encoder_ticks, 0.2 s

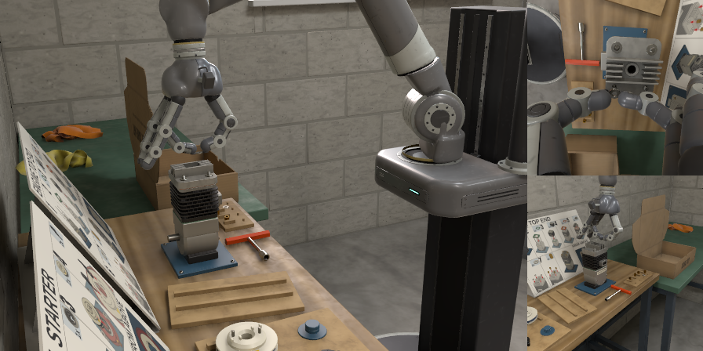R joints 23 23 30 87 -30 86 -20, 624 24 1056, 0 12 -99, 100 1 0, 8, tips 0 -17 158, 30 105 172, 0 14 160, -30 101 174. Torso joints 680. Base. Camera 898 1036 1364, -35 -88 -33, -92 38 -2
2311,2315,2385,3032,1710,3025,1825,8,0,-17,158,30,105,172,0,14,160,-30,101,174,680,0,0,2048

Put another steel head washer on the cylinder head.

2308,2316,2384,3035,1708,3020,1829,0,0,-14,156,30,110,168,0,8,157,-30,100,174,680,0,0,2048
